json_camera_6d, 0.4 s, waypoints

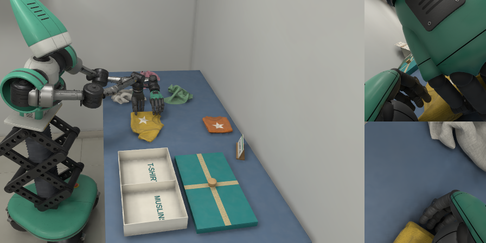R -271 -50 1883, 4 100 5, -20 -4 98, 32, tips 15 23 125, 21 70 126, 4 70 126, -12 70 121, -27 72 109. L -164 -51 1901, 4 100 4, -20 -3 98, 32, tips 15 -23 124, 21 -70 125, 4 -71 125, -13 -70 121, -28 -73 109. Base. Camera 990, 7 -85 -52
{"right": {"position": [-0.271, -0.050, 1.883], "rotation": [-0.980, 0.050, -0.195, -0.197, -0.037, 0.980], "gripper": 0.032, "thumb": [0.015, 0.023, 0.125], "index": [0.021, 0.070, 0.126], "middle": [0.004, 0.070, 0.126], "ring": [-0.012, 0.070, 0.121], "little": [-0.027, 0.072, 0.109]}, "left": {"position": [-0.164, -0.051, 1.901], "rotation": [-0.979, 0.044, -0.201, -0.202, -0.028, 0.979], "gripper": 0.032, "thumb": [0.015, -0.023, 0.124], "index": [0.021, -0.070, 0.125], "middle": [0.004, -0.071, 0.125], "ring": [-0.013, -0.070, 0.121], "little": [-0.028, -0.073, 0.109]}, "base": [0.000, 0.000, 0.000]}

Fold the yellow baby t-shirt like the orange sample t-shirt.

{"right": {"position": [-0.270, -0.055, 1.883], "rotation": [-0.980, 0.050, -0.194, -0.197, -0.051, 0.979], "gripper": 0.032, "thumb": [0.015, 0.023, 0.124], "index": [0.021, 0.071, 0.125], "middle": [0.004, 0.070, 0.125], "ring": [-0.012, 0.072, 0.121], "little": [-0.027, 0.073, 0.109]}, "left": {"position": [-0.166, -0.054, 1.902], "rotation": [-0.979, 0.044, -0.201, -0.202, -0.042, 0.978], "gripper": 0.031, "thumb": [0.015, -0.022, 0.124], "index": [0.021, -0.071, 0.125], "middle": [0.003, -0.071, 0.125], "ring": [-0.013, -0.072, 0.121], "little": [-0.027, -0.074, 0.109]}, "base": [0.000, 0.001, 0.000]}
